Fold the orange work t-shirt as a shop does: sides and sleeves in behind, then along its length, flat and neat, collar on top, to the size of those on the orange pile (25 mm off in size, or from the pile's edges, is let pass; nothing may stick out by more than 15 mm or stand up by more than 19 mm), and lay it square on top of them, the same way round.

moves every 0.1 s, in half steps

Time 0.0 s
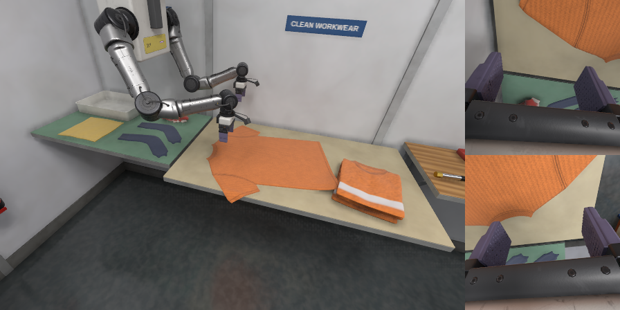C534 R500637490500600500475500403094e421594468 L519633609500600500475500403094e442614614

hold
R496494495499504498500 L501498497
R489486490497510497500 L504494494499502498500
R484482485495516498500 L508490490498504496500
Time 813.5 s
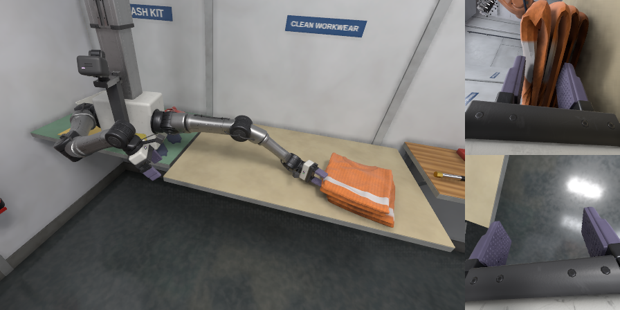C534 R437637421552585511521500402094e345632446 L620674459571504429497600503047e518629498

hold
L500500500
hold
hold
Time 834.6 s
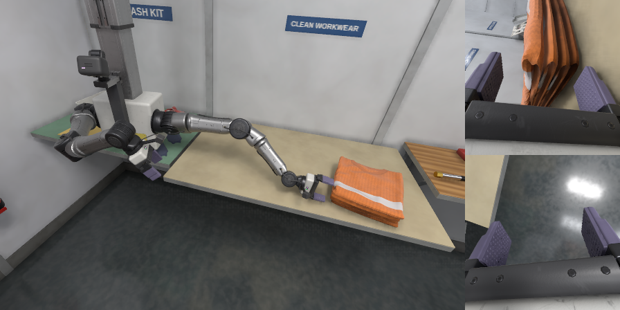C534 R437637421552585511521500402094e345632446 L619673441595508470492600502094e517629496

Le506514523
Le506514522
Le505514520
Le503512516
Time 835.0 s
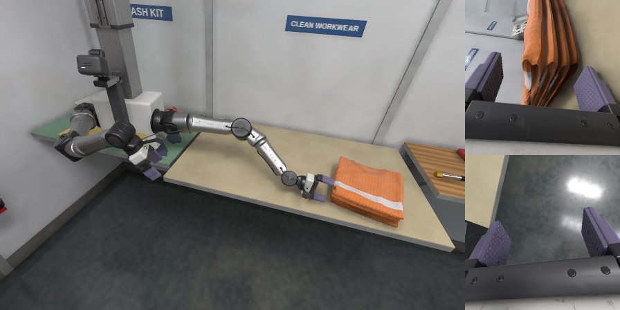C534 R437637421552585511521500402094e345632446 L619673441595508470492600502094e519633501

L505502496500502500500
L512502492
L518500496
L520500504
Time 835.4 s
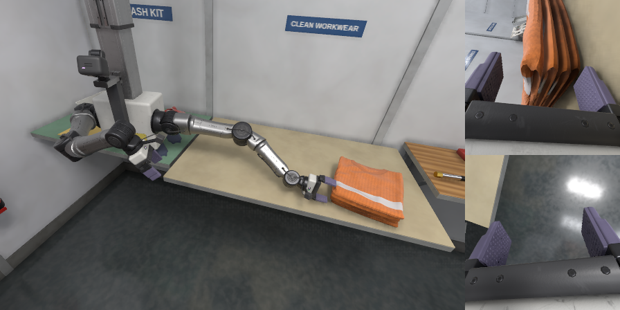C534 R437637421552585511521500402094e345632446 L622674440595509469492600503094e519640504

L518500510
L515500509
L516500506
L515500504500500500500
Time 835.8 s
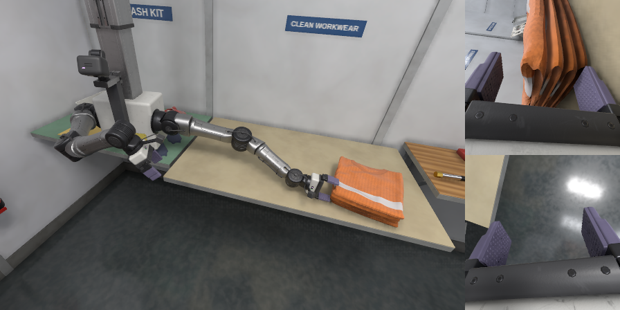C534 R437637421552585511521500402094e345632446 L625674442595509469492600503094e519649505

L513500505
L513500505
L516500506
L516500506
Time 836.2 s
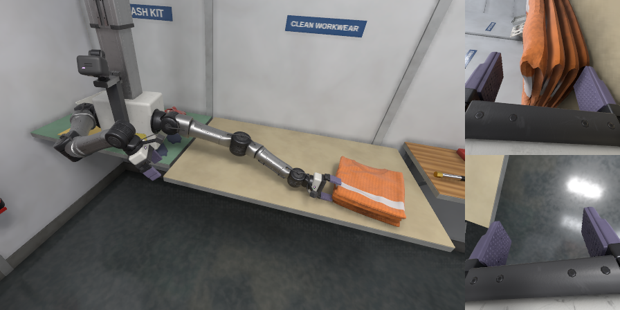C534 R437637421552585511521500402094e345632446 L628674443595509469491600503094e518654502

L514500507
L511500506
L506500504
hold
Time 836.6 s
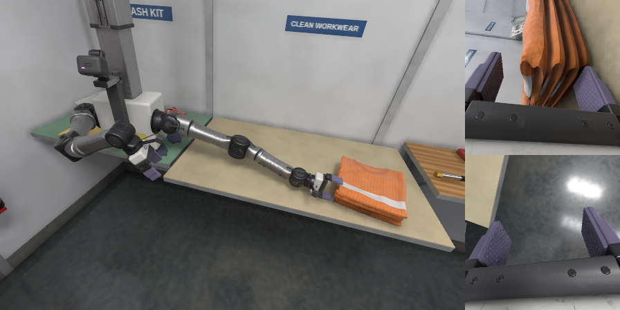C534 R437637421552585511521500402094e345632446 L630674443594509469491600503094e516656498

hold
L502498504
L498494510500498500500
L491496509501498502500
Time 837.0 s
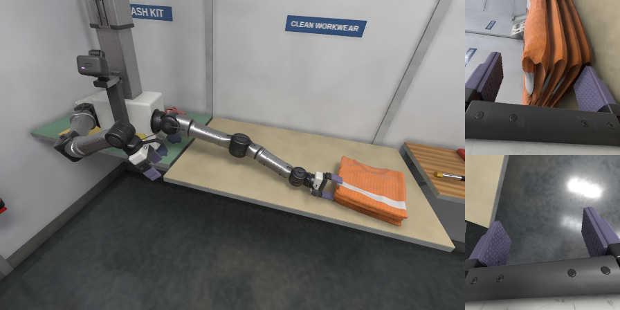C534 R437637421552585511521500402094e345632446 L630673445595509469491600503094e517655500

L485494505503500505500e516442535
L481496502502502508500
L478500495505502511500e502404490
L474498496508500516500e493394470
